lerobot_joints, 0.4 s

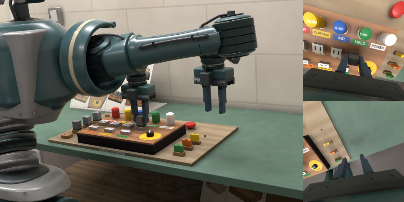R joints 117 74 -120 116 -85 83 -131, 385 -348 163, -1 0 -100, -17 -99 0, 39. L joints 69 6 -79 87 69 -98 78, 424 -48 89, 0 0 -100, 0 -100 0, 30. Torso joints 376. Base. Camera -730 -902 530, 79 55 -26, 55 -83 -9
{"right_j1.pos": 116.8, "right_j2.pos": 74.4, "right_j3.pos": -120.4, "right_j4.pos": 116.1, "right_j5.pos": -85.4, "right_j6.pos": 83.0, "right_j7.pos": -130.7, "right_grip.pos": 35, "left_j1.pos": 69.3, "left_j2.pos": 5.6, "left_j3.pos": -78.7, "left_j4.pos": 86.9, "left_j5.pos": 68.6, "left_j6.pos": -97.5, "left_j7.pos": 78.0, "left_grip.pos": 28, "t1.pos": 376.0, "forward.pos": 0.0, "left.pos": 0.0, "turn_left.pos": 0.0}

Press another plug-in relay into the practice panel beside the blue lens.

{"right_j1.pos": 116.8, "right_j2.pos": 74.4, "right_j3.pos": -120.4, "right_j4.pos": 116.1, "right_j5.pos": -85.4, "right_j6.pos": 83.0, "right_j7.pos": -130.7, "right_grip.pos": 35, "left_j1.pos": 69.6, "left_j2.pos": 5.6, "left_j3.pos": -78.4, "left_j4.pos": 87.1, "left_j5.pos": 68.8, "left_j6.pos": -97.9, "left_j7.pos": 78.2, "left_grip.pos": 35, "t1.pos": 376.0, "forward.pos": -0.1, "left.pos": -0.2, "turn_left.pos": 0.0}
